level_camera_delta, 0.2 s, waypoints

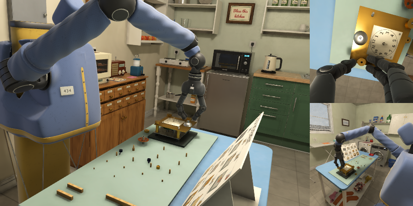R 198 364 1146, -1 100 0, -95 -1 31, 27, tips 0 -26 176, 15 24 178, -15 24 178. Base. Camera 472, 2 26 96, 100 -8 0

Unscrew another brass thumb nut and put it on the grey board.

R499500498500550500501t500500500i500501500m500500500 B500500500
